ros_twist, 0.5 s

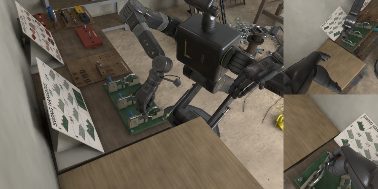R 519 62 79, -1 0 -100, 100 5 -1, 4, tips 14 38 124, 24 56 125, 6 56 125, -10 43 56, -22 42 51. L 326 366 311, 0 0 -100, -87 49 0, 96, tips 15 12 123, 21 -106 124, 4 -106 125, -13 -107 122, -28 -104 102. Base. Camera 999 546 861, -48 -52 -71, -75 67 2

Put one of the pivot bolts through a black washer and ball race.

right_twist: {linear: {x: 0.003, y: 0.003, z: 0.001}, angular: {x: -0.01, y: -0.01, z: -1.91}}
right_gripper: {position: 0.000}
right_thumb: {thumb_x: 0.000, thumb_y: 0.000, thumb_z: 0.000}
right_index: {index_x: 0.000, index_y: 0.000, index_z: 0.000}
right_middle: {middle_x: 0.000, middle_y: 0.000, middle_z: 0.000}
right_ring: {ring_x: 0.000, ring_y: 0.000, ring_z: 0.000}
right_little: {little_x: 0.000, little_y: 0.000, little_z: 0.000}
left_twist: {linear: {x: 0.000, y: 0.000, z: 0.000}, angular: {x: 0.00, y: 0.00, z: 0.00}}
left_gripper: {position: 0.096}
left_thumb: {thumb_x: 0.000, thumb_y: 0.000, thumb_z: 0.000}
left_index: {index_x: 0.000, index_y: 0.000, index_z: 0.000}
left_middle: {middle_x: 0.000, middle_y: 0.000, middle_z: 0.000}
left_ring: {ring_x: 0.000, ring_y: 0.000, ring_z: 0.000}
left_little: {little_x: 0.000, little_y: 0.000, little_z: 0.000}
cmd_vel: {linear: {x: 0.000, y: 0.000}, angular: {z: 0.000}}
